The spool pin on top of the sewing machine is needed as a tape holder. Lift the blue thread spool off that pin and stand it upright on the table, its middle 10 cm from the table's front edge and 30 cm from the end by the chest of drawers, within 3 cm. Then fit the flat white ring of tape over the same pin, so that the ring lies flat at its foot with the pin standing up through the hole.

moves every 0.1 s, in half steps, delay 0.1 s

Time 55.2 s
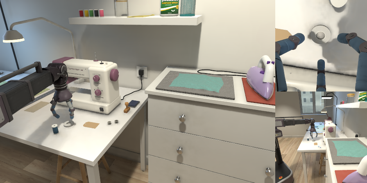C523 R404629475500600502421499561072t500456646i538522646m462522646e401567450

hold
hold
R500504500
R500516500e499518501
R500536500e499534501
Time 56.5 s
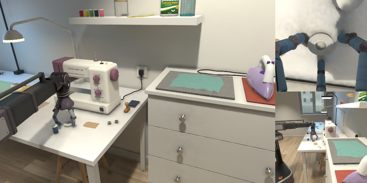C523 R404640475500600500421500562072t500456646i538522646m462522646e401579450

Rt500502500i498499500m502499500
Rt500505500i496497500m504498500
hold
Rt500504500i496497500m504498500
Rt500504500i496498500m504498500
Rt500504500i496498500m504498500
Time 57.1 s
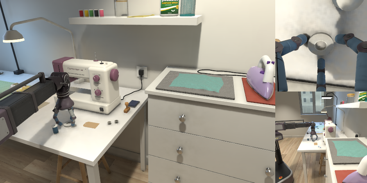C523 R404640475500600500421500562062t500461646i534519647m466520646e401579450

Rt500504500i496498500m504497500
Rt500504500i496498500m504497500
Rt500504500i496498500m504498500
Rt500504500i496498500m504498500
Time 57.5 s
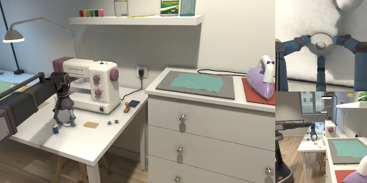C523 R404640475500600500421500562051t500466646i529517646m471517646e401579450

Rt500504500i496498500m504498500
Rt500504500i496498500m504498500
Rt500502500i497498499m503498499
Rt500504498i493496497m507496497
hold
Rt500506499i492495498m508495498
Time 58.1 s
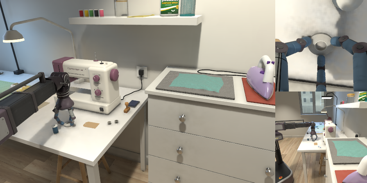C523 R404640475500600500421500562041t500471646i524514646m475514646e401579450

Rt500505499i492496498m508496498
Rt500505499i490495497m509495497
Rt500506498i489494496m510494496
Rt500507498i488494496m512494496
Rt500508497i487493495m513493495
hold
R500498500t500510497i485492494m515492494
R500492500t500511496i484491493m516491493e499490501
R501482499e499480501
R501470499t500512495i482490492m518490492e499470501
